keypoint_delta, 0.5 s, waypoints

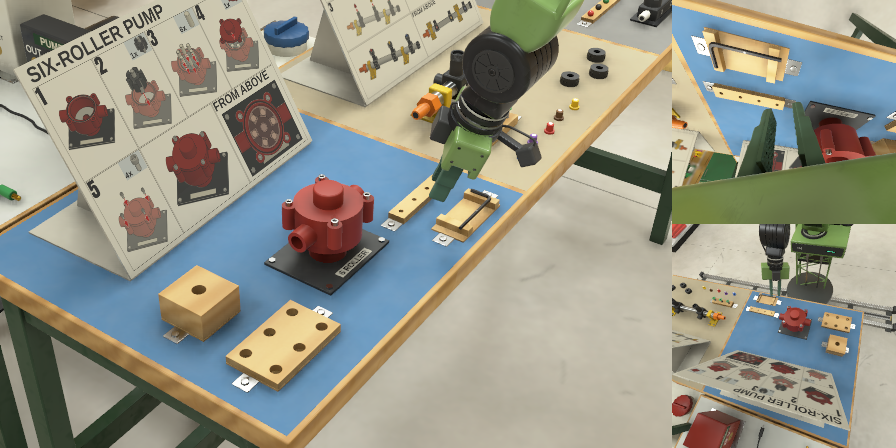R 144 720 1068, -27 94 22, -18 18 -97, 23. Camera 795, 1 59 81, 100 -1 0

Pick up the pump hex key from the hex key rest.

R542520501471481519512501529
